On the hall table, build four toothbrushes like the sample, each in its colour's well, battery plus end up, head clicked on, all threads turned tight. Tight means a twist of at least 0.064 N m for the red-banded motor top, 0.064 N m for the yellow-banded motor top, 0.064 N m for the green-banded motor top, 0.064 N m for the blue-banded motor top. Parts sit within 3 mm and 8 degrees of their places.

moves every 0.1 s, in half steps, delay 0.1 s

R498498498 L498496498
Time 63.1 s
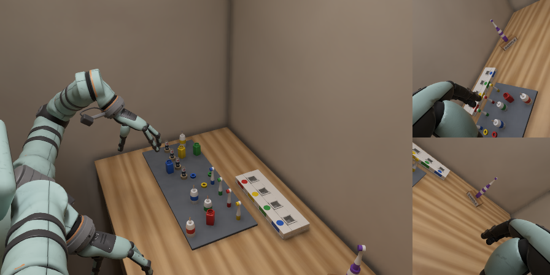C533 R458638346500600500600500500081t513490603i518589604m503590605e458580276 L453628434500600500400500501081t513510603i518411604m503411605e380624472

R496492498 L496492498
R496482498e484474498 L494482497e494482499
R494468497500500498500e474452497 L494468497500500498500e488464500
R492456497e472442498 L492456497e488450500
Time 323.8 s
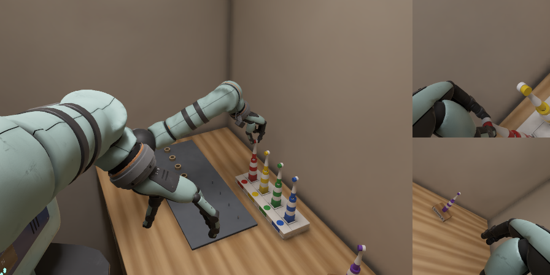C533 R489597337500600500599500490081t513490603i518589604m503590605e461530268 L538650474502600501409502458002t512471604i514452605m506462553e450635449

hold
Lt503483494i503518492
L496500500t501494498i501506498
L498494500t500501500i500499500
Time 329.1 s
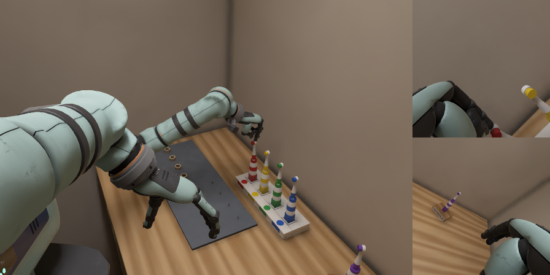C533 R489597337500600500599500490081t513490603i518589604m503590605e461530268 L538648474518598508411520459000t517463568i515463603m505463563e443639448

L497516506i499496502
L497524506
L500530504
L500530504i499494502
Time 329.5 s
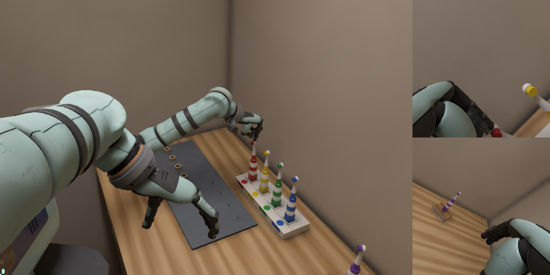C533 R488597337500600500599500490081t513490603i518589604m503590605e461530268 L538649475519598508411520459000t517463568i515464603m505463563e443640448

L500520502i499492502
L498508500i499493502
L500494500
L500480500i499493501
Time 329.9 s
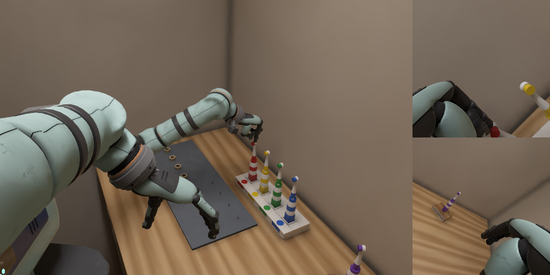C533 R489597337500600500599500490081t513490603i518589604m503590605e461530268 L538649475518598508411519459000t517463568i515461604m505463563e443639449

L501470492
L509470463i499497501
L522482436i499500500
L529494427i500501500
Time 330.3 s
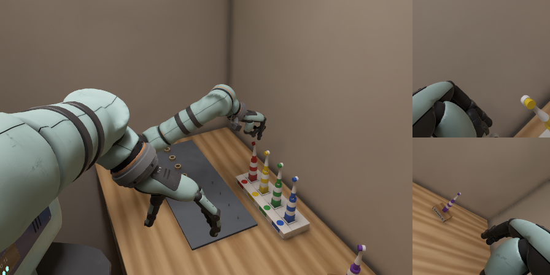C533 R489597338500600500599500490081t513490603i518589604m503590605e461530268 L541645468518598508411519459000t517463568i514458605m505463563e447639447

L529500431
L517500458500500500500
L504498486
hold
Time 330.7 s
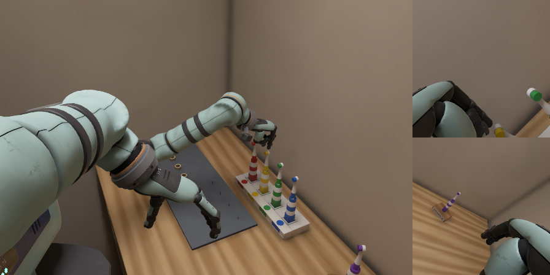C533 R489597337500600500599500490081t513490603i518589604m503590605e461530268 L546645459517598508411519459000t517463568i514459605m505463563e451640443

hold
hold
hold
L500500498
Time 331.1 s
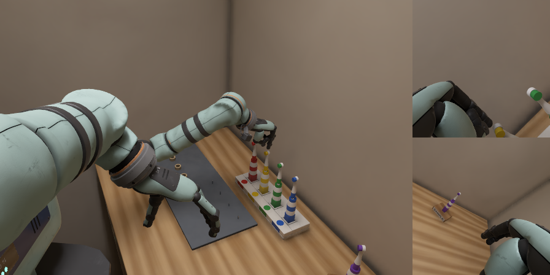C533 R489597338500600500599500490081t513490603i518589604m503590605e461530268 L545645459518598508411519459000t517463568i514459605m505463563e451640443

L500504500
L500510500
L498514500
L496516501
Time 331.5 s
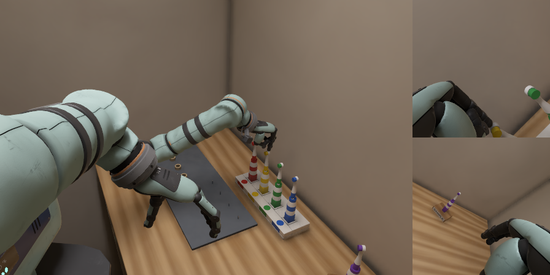C533 R489597338500600500599500490081t513490603i518589604m503590605e461530268 L546648459518598508411520459000t517463568i514460605m505463563e450641443

L496520503
L498528504
L500534504
L501534504
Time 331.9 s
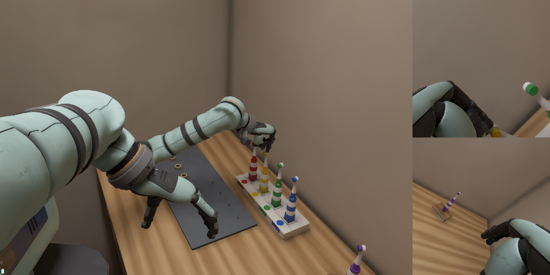C533 R488597337500600500599500490081t513490603i518589604m503590605e461530268 L545649459519598508411520459000t517463568i515463604m505463563e449641443

L500524504
L500512502i499495502
L500498500
L500486500i499494502
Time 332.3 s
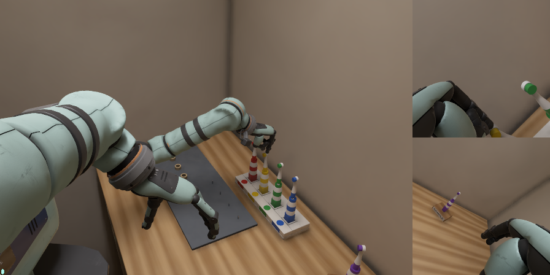C533 R489597337500600500599500490081t513490603i518589604m503590605e461530268 L546649459518598508411520459000t517463568i515461604m505463563e450641442

L501474492
L511470463
L520478434i500501500
L526490423i500502499
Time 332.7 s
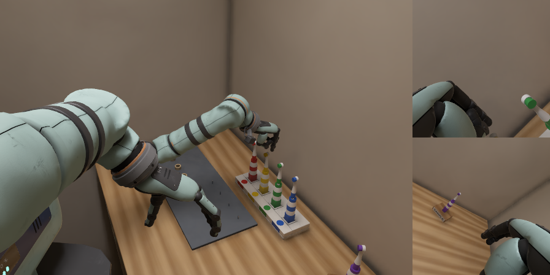C533 R489597338500600500599500490081t513490603i518589604m503590605e461530268 L549645452518598508411519459000t517463568i514458605m505463563e455641439

L527496429
L518498456i500501500
hold
L498498500i500501500
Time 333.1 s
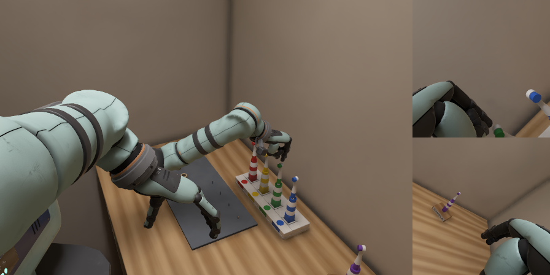C533 R489597337500600500599500490081t513490603i518589604m503590605e461530269 L553645442517598508411519459000t517463568i514459605m505463563e459642434

hold
hold
hold
L500500500
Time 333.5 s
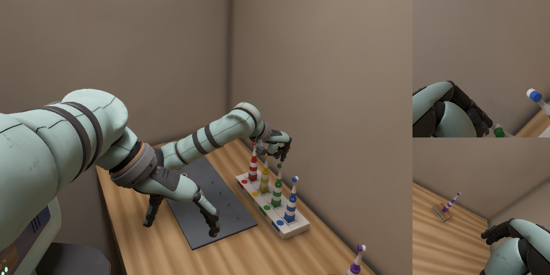C533 R489597338500600500599500490081t513490603i518589604m503590605e461530268 L553645443518598508411519459000t517463568i514460605m505463563e459642434

L500506502
L498510502
L498514500
L498516500
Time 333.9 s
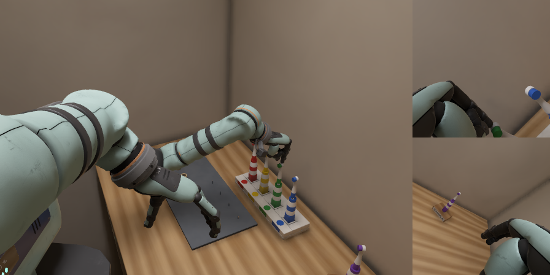C533 R489597338500600500599500490081t513490603i518589604m503590605e461530268 L553648443518598508411520459000t517463568i515461604m505463563e458642435

L496522501i500499500
L498528504
L500534504
L501532504i499497501
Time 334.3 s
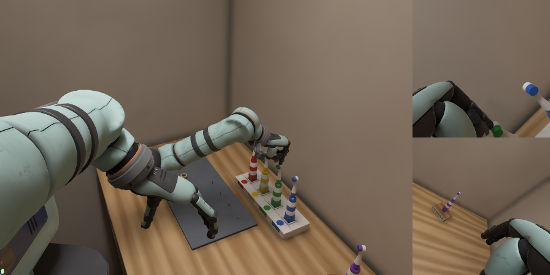C533 R488597337500600500599500490081t513490603i518589604m503590605e461530268 L553650443519598508411520459000t517464568i515464603m505463563e457643435

L502522502
L502510500i499496502
L500498498
L500484498i499494502
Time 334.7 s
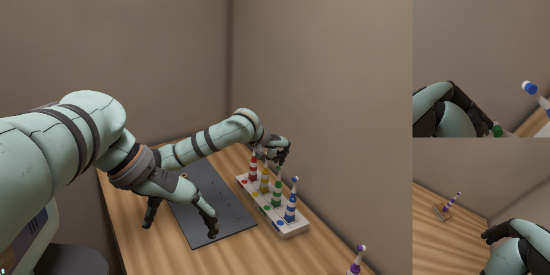C533 R489597337500600500599500490081t513490603i518589604m503590605e461530268 L553649443518598508411520459000t517463568i515462604m505463563e458642435

L501472492i499494502
L510472465
L522482436i500501500
L530492425
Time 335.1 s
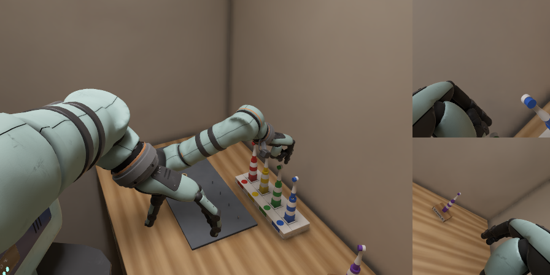C533 R489597338500600500599500490081t513490603i518589604m503590605e461530268 L556645437518598508411519459000t517463568i514457605m505463563e462642431

L529500431
L517500458i500501500
L504498486i500501500
hold
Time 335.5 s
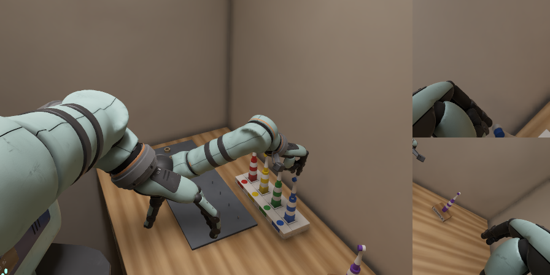C533 R489597337500600500599500490081t513490603i518589604m503590605e461530269 L561646427517598508411519459000t517463568i514459605m505463563e466641425

hold
hold
hold
L499498496
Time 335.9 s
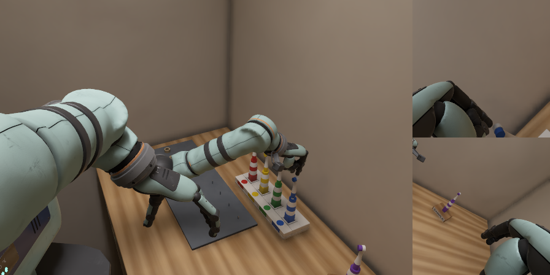C533 R489597338500600500599500490081t513490603i518589604m503590605e461530268 L560646428518598508411519459000t517463568i514460605m505463563e466641425

L498500498
L496506500
L496512500
L498516500
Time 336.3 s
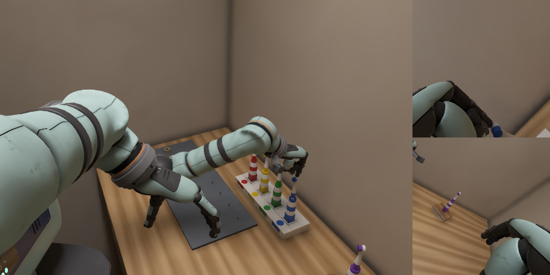C533 R489597338500600500599500490081t513490603i518589604m503590605e461530269 L560648427518598508411520459000t517463568i514460605m505463563e466642425

L498520502
L498528504
L500534504
hold
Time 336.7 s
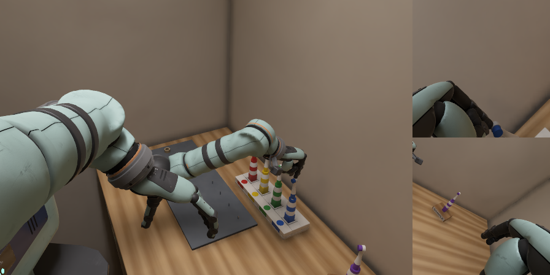C533 R488597337500600500599500490081t513490603i518589604m503590605e461530269 L560649428519598508411521459000t517463568i515463603m505463563e465642426

hold
L500512500
L500498498i499495502
L502484498i499495502
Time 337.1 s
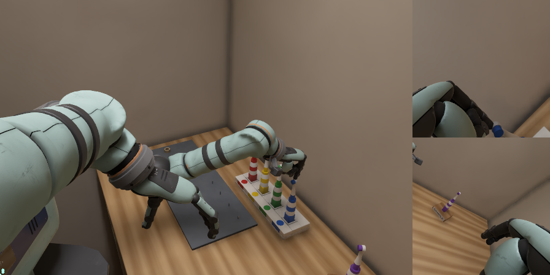C533 R489597337500600500599500490081t513490603i518589604m503590605e461530268 L560649428518598508411520459000t517463568i515462604m505463563e465642425

L500472496i499495502
L497466496i500497501
L493468495i500501500
L494480497
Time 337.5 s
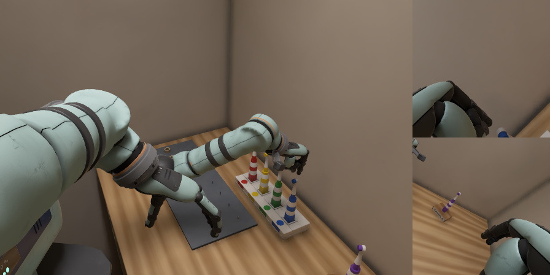C533 R489597338500600500599500490081t513490603i518589604m503590605e461530268 L560644427518598508411519459000t517463568i514458605m505463563e467641425

hold
hold
hold
hold
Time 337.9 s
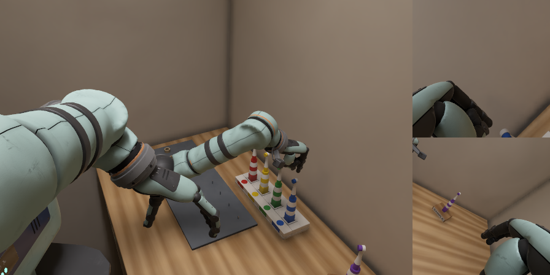C533 R489597338500600500599500490081t513490603i518589604m503590605e461530269 L560643427518598508411519459000t517463568i514459605m505463563e467641424

L496478498
L494458497500498500500
L489442495500494504500
L477434493497488506500
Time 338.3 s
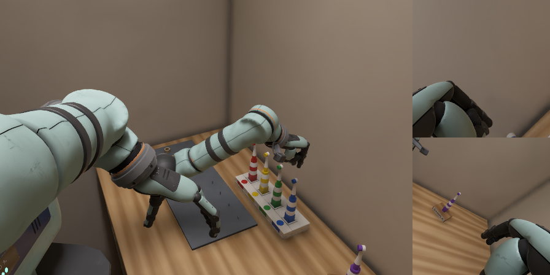C533 R489597338500600500599500490081t513490603i518589604m503590605e461530268 L559636427516598508412518457000t517463568i514459605m505463563e471639423

L453442488495482509500e523494463
L430458483495478511500e513508445
L418472480495476511500e507518426
L414482479493474511500e503518414
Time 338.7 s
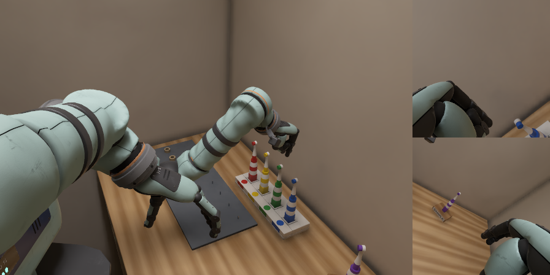C533 R489597338500600500599500490081t513490603i518589604m503590605e461530269 L546627424509599505418510444000t517463568i514459605m505463563e474640411

L420490482493476511500e501514413
L430494483495480511500e500506419
L445498487497484510500e500502437
L461498489497488508500e499500458
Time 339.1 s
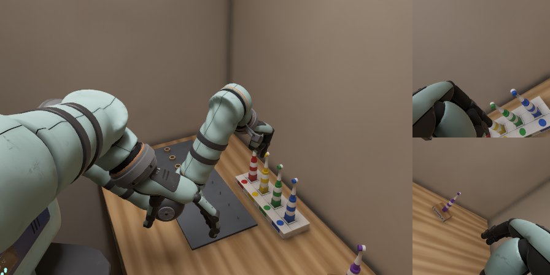C533 R489597337500600500599500490081t513490603i518589604m503590605e461530269 L531626421502600501427502432000t517463568i514459605m505463563e473643394

L478498495e501498478
L492498499500498502500
hold
hold
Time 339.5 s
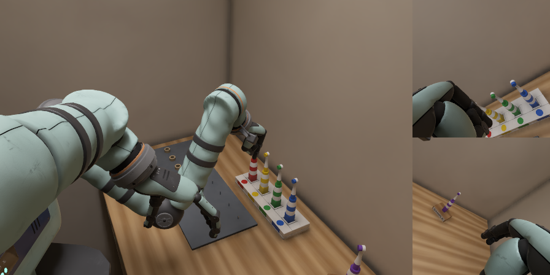C533 R489597337500600500599500490081t513490603i518589604m503590605e461530269 L529626421500600500429500430000t517463568i514459605m505463563e473643391

L498496498
Lt500500506i499493502m500500503
Lt499507524i499477504m500497518
Lt497527535i500462501m499479535
Lt496543528i503462498m498459536
Lt497539513i505472496m499452523
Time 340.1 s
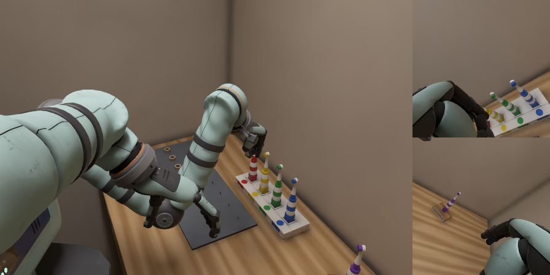C533 R489597337500600500599500490081t513490603i518589604m503590605e461530269 L529626420500600500429500430021t515477598i513432608m504454591e473642391

Lt498525500m500469507
Li502494498m501483500
hold
hold
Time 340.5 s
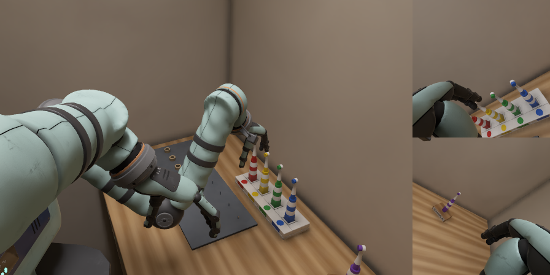C533 R489597337500600500599500490081t513490603i518589604m503590605e461530269 L529626420500600500429500430081t513509603i518412604m503413605e473642391

Lt500501500m500499500
hold
hold
hold
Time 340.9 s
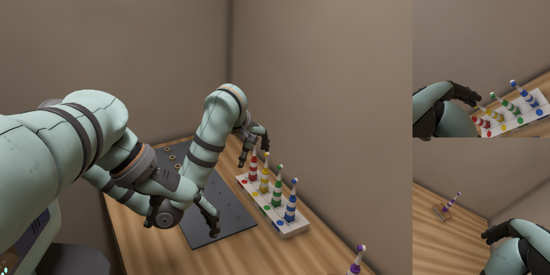C533 R489597337500600500599500490081t513490603i518589604m503590605e461530269 L529626420500600500429500430081t512511603i518411604m504410605e473642391

hold
hold
hold
hold
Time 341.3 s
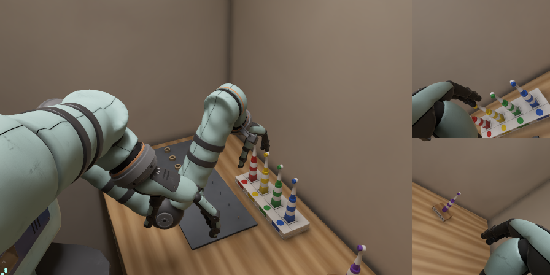C533 R489597337500600500599500490081t513490603i518589604m503590605e461530269 L529626420500600500429500430081t512511603i518411604m504410605e473642391

done
